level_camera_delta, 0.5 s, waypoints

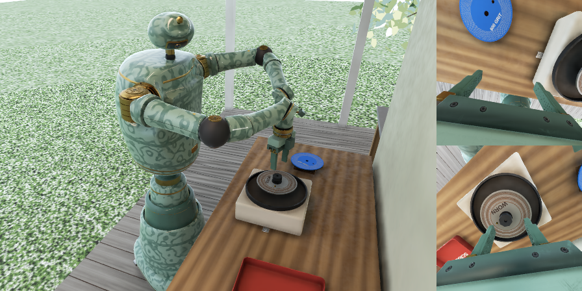R 225 629 970, 0 100 1, 69 -1 73, 62. L 265 662 1207, 0 100 0, -37 0 -93, 110. Base. Camera 837, 0 50 87, 100 0 0

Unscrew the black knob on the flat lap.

R496532490500500500494 L500501500500500500500 B500500500
